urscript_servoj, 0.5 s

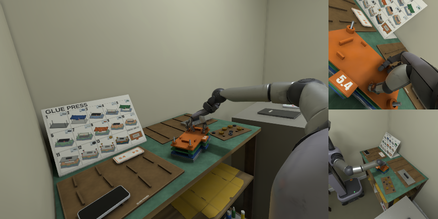R joints 124 72 51 82 -54 -51 -24, 541 -336 76, -3 19 -98, 92 39 4, 51, tips 13 5 105, 17 51 103, 3 87 106, -10 67 102. Torso joints 628. Base. Camera 85 196 366, 77 -59 -24, -62 -78 -10
servoj([2.1621, 1.2583, 0.8817, 1.4275, -0.9419, -0.8877, -0.4127])
rq_move(93)
set_thumb([0.013, 0.005, 0.105])
set_index([0.017, 0.051, 0.103])
set_middle([0.003, 0.087, 0.106])
set_ring([-0.010, 0.067, 0.102])
set_torso([0.628])
set_base([0.000, 0.000, 0.0000])

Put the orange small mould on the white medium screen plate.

servoj([2.1511, 1.2588, 0.8784, 1.4275, -0.9359, -0.8751, -0.4214])
rq_move(134)
set_index([0.018, 0.051, 0.102])
set_middle([0.004, 0.087, 0.106])
set_ring([-0.010, 0.068, 0.103])
